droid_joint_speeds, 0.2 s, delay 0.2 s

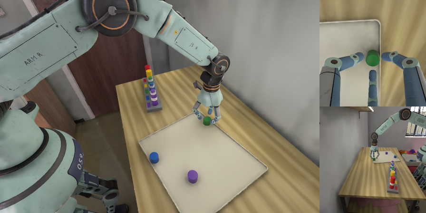R joints -2 58 69 0 48 22, 621 24 46, 0 0 -100, 94 -35 0, 44, tips 0 -30 147, 26 15 146, -26 15 146. Torso joints 310. Base. Camera 328 -394 551, 16 74 -66, 95 -30 -11

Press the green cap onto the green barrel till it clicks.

[0.00, 0.04, -0.01, 0.00, -0.03, 0.00, 0.80, 0.000, 0.022, 0.000, -0.015, -0.008, 0.000, 0.015, -0.011, 0.000, 0.000, 0.000, 0.000, 0.00]
